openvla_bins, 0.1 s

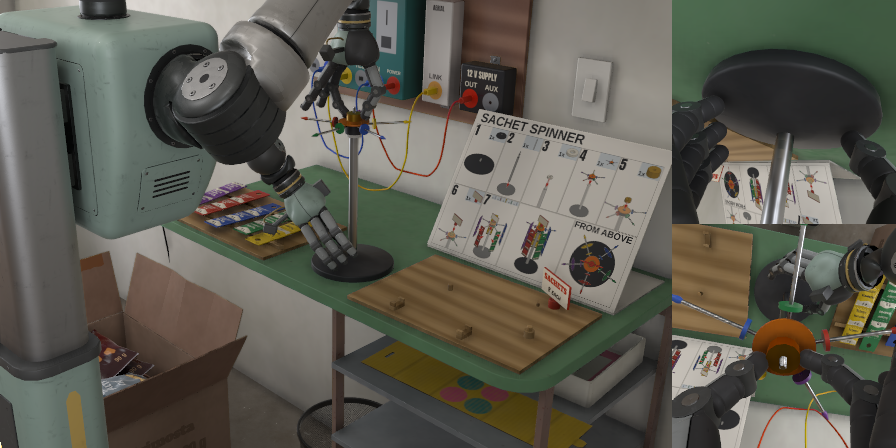R 34 -209 1529, 2 93 36, -86 -17 48, 24, tips 0 -22 145, 23 93 137, 0 19 146, -23 86 141. L 9 46 1627, 61 76 22, -1 -27 96, 95, tips 0 57 145, 23 -55 146, 0 -55 147, -23 -55 147. Base. Camera 682, 0 -93 -37

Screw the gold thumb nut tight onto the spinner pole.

128 128 128 129 167 143 17 128 128 128 128 128 128 128 128 128 128 128 128 128 128 128 128 128 128 191 128 128 128 128 128 128 128 128 128 128 128 128 128 128 128
